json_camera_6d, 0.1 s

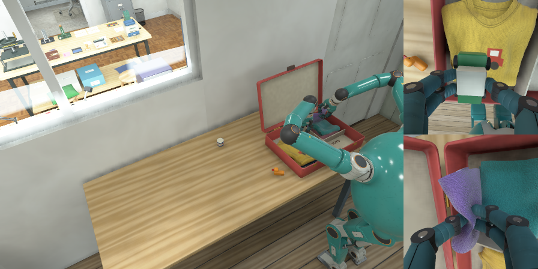R 787 -135 1839, -13 42 90, 47 82 -32, 3, tips 0 -11 145, 12 9 145, -12 9 144. L 586 2 1614, 8 74 67, 87 -38 31, 35, tips 0 26 145, 12 -25 146, -12 -25 146. Base. Camera 1334, -9 -74 -67
{"right": {"position": [0.787, -0.135, 1.839], "rotation": [0.871, -0.385, 0.306, 0.474, 0.822, -0.316], "gripper": 0.003, "thumb": [0.000, -0.011, 0.145], "index": [0.012, 0.009, 0.145], "middle": [-0.012, 0.009, 0.144]}, "left": {"position": [0.586, 0.002, 1.614], "rotation": [-0.481, -0.560, 0.674, 0.872, -0.379, 0.308], "gripper": 0.035, "thumb": [0.000, 0.026, 0.145], "index": [0.012, -0.025, 0.146], "middle": [-0.012, -0.025, 0.146]}, "base": [0.000, 0.000, 0.000]}

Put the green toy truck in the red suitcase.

{"right": {"position": [0.795, -0.122, 1.834], "rotation": [0.870, -0.387, 0.305, 0.476, 0.821, -0.316], "gripper": 0.000, "thumb": [0.000, 0.017, 0.128], "index": [0.012, -0.010, 0.135], "middle": [-0.012, -0.010, 0.136]}, "left": {"position": [0.586, 0.002, 1.614], "rotation": [-0.481, -0.560, 0.674, 0.873, -0.379, 0.308], "gripper": 0.020, "thumb": [0.000, 0.012, 0.140], "index": [0.012, -0.013, 0.143], "middle": [-0.012, -0.013, 0.143]}, "base": [0.000, 0.000, 0.000]}
